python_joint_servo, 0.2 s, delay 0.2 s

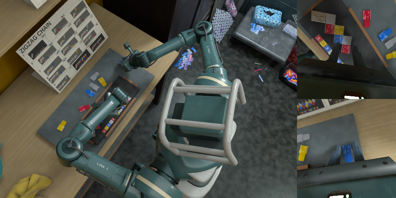R joints 75 57 -97 112 -146 59 75, 532 -248 37, 64 -1 -76, -1 -100 1, 32. L joints 93 12 -106 105 -107 89 135, 424 37 65, 29 24 -93, 65 -76 0, 35. Torso joints 354. Base. Camera 92 279 1229, 16 -34 -93, -83 -56 6
right.servo_j([1.308, 0.998, -1.694, 1.961, -2.542, 1.025, 1.301])
right.gripper.move(0.032)
left.servo_j([1.625, 0.211, -1.856, 1.827, -1.867, 1.561, 2.362])
left.gripper.move(0.035)
torso.move(0.354)
base.move(0.000, 0.000, 0.000)

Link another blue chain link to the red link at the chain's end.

right.servo_j([1.296, 0.994, -1.697, 1.951, -2.555, 1.016, 1.307])
right.gripper.move(0.026)
left.servo_j([1.700, 0.436, -1.973, 2.011, -2.105, 1.333, 1.899])
torso.move(0.356)
